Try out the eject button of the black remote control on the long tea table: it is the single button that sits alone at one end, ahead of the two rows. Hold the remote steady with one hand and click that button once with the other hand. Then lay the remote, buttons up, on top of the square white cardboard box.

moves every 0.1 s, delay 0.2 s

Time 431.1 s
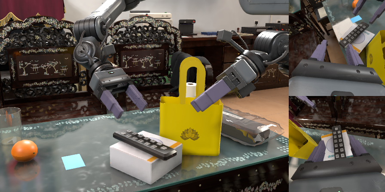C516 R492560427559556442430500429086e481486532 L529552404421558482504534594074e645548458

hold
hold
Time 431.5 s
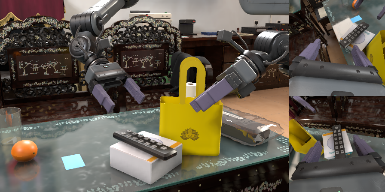C516 R490559428559556442430500429093e481485533 L529552403421558482504534594094e644548458

hold
hold
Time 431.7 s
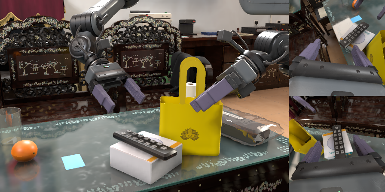C516 R490559428559556442430500429093e481485533 L529552403421558482504534594094e644548458

hold
hold
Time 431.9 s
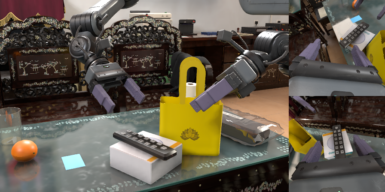C516 R490559428559556442430500429093e481485533 L529552403421558482504534594094e644548458

hold
hold
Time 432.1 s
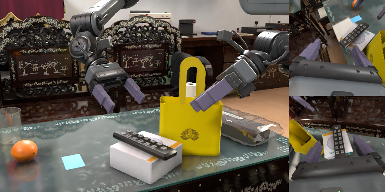C516 R490559428559556442430500429093e481485533 L529552403421558482504534594094e644548458

done
